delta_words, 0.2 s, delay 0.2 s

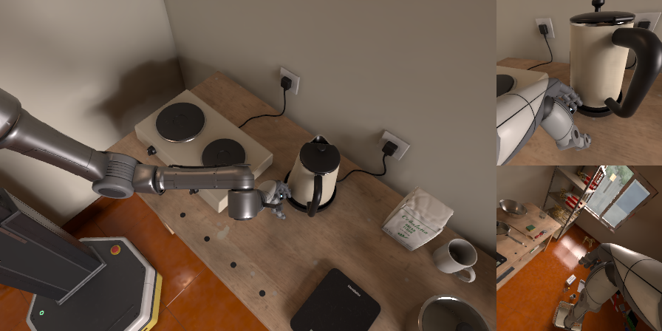R -223 309 -161, 0 100 0, 73 0 -69, 104, tips 9 -10 133, 25 112 135, 7 113 135, -11 113 131. L 104 931 421, 48 87 -14, -17 -6 -98, 60, tips 12 -12 134, 25 -89 135, 6 -89 135, -11 -91 131. Camera 1790, -1 85 52, 100 1 0

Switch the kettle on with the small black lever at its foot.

R right 0 tipaway 0 L left 28 up 61 near 10 tipaway 0 open 32t497517500i500483500m500482500r500483500
